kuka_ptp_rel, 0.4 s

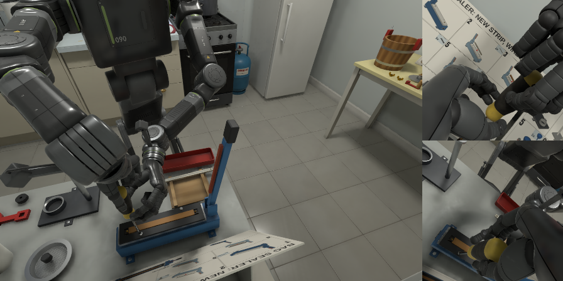R joints 87 14 -96 32 108 -108 -148, 555 -212 258, 16 -5 -99, -96 21 -17, 24, tips 14 26 124, 23 65 125, 6 64 125, -10 42 56, -22 42 51. L joints 48 -1 -83 65 140 39 -2, 556 -209 204, 39 -90 -20, -92 -40 0, 29, tips 15 -25 125, 24 -69 125, 7 -69 125, -10 -40 66, -22 -39 60. Torso joints 394. Base. Camera 877 -176 659, -63 38 -68, 52 85 -1

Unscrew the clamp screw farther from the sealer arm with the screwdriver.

R: GRIP(9.2)
L: PTP_REL {A1 0.04, A2 0.15, A3 0.03, A4 0.22, A5 0.13, A6 0.03, A7 -0.12}
L: GRIP(8.6)
L: SET_thumb({thumb_x -0.1, thumb_y -6.1, thumb_z 0.0})
L: SET_index({index_x 0.0, index_y 4.6, index_z 0.0})
L: SET_middle({middle_x 0.0, middle_y 4.5, middle_z 0.0})
